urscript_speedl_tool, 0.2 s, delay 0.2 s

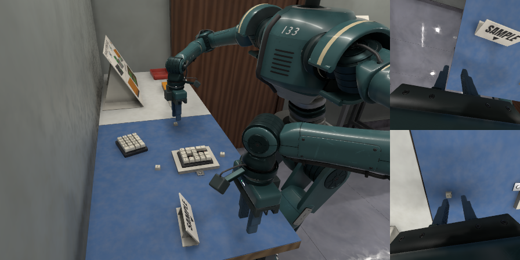R -64 486 958, 0 100 -1, 43 -1 -90, 30. L 122 432 377, 0 100 0, -26 0 97, 30. Base. Camera 540, 1 50 87, 100 -3 0

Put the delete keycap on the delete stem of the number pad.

speedl(in_tool([-0.001, -0.005, 0.029, 0.03, -0.01, 0.17]), a=5) # right
rq_move(185) # right
speedl(in_tool([0.000, 0.000, 0.000, 0.00, 0.00, 0.00]), a=5) # left
rq_move(185) # left
set_base([0.000, 0.000, 0.00])
